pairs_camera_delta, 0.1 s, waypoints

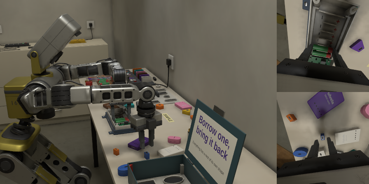R 32 198 1255, 3 95 30, 86 -17 47, 28. L -82 121 1590, 3 95 30, 97 -10 23, 65. Base. Camera 1430, -3 -95 -30

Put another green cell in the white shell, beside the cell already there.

R: position x=+0 y=+0 z=+0 | L: rotation rx=+0.0 ry=-0.4 rz=-0.1 grip=+5
